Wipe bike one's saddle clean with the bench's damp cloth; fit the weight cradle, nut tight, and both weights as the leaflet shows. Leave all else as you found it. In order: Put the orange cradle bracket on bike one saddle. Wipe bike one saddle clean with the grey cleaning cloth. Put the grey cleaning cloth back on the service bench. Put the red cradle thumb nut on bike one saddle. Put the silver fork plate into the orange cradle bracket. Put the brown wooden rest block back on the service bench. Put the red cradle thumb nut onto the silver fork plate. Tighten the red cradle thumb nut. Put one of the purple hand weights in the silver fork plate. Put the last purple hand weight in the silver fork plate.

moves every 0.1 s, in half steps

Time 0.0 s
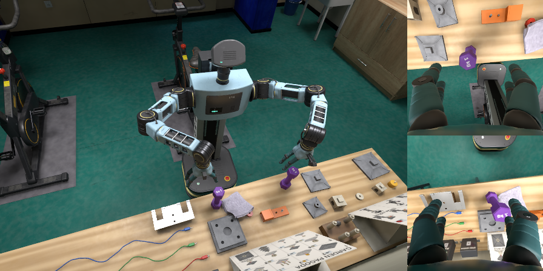C551 R504741384500600500598500520112t519434631i519566631m481566631r481434631e444697430 L617735404500600500402501480112t519566631i519434631m481434631r481566631e643692476

R499498502 L499498502
B502504495
B509513481
B518526463
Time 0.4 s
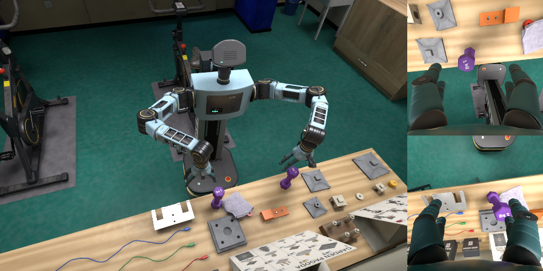C551 R502740384500600500599500516112t519434631i519566631m481566631r481434631e444697431 L616734401501600500401501484112t519566631i519434631m481434631r481566631e644692473

B527537447
R509502497 L509506497 B532544437
B534546433
B532544436
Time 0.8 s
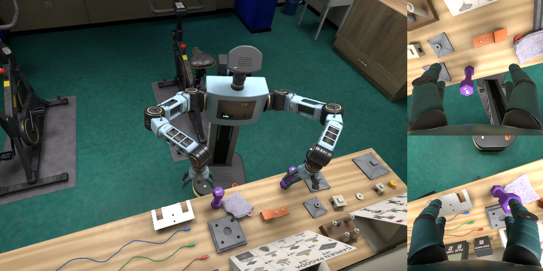C551 R500741379500600500600500499112t519434631i519566631m481566631r481434631e449697436 L615736376500600500400500502112t519566631i519434631m481434631r481566631e653692444

B527537446
B519527461
B510514479
hold
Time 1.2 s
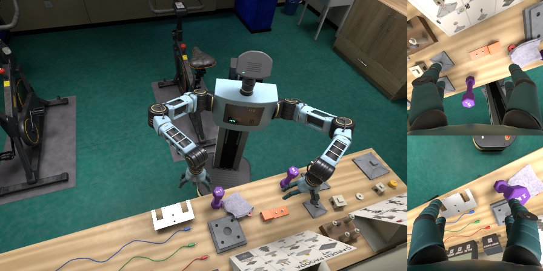C551 R497741378500600500599500489112t519434631i519566631m481566631r481434631e453697441 L611736363500600500401500511112t519566631i519434631m481434631r481566631e657692424

hold
hold
hold
hold
